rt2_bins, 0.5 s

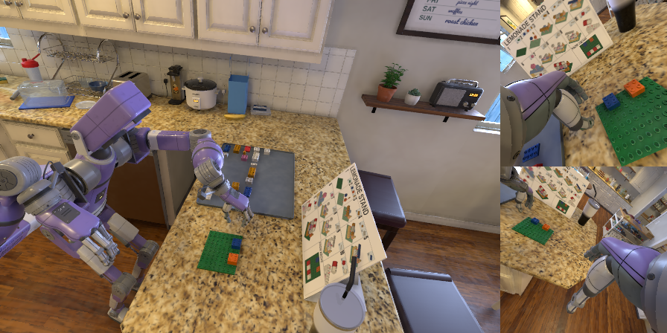R 382 -334 245, 0 0 -100, 100 0 0, 96, tips 15 -12 123, 21 106 124, 4 106 125, -13 107 122. L 640 4 75, 3 -2 -100, -99 -12 -2, 40, tips 15 -19 124, 24 -75 125, 7 -74 125, -10 -40 66. Base. Camera 811 -610 782, -18 79 -58, 96 27 8

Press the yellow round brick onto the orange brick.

0 128 128 128 128 128 128 0 128 128 128 128 128 128 128 128 128 128 128 128 105 218 129 129 129 128 149 128 128 128 128 128 128 128 128 128 128 128 128 128 128 128
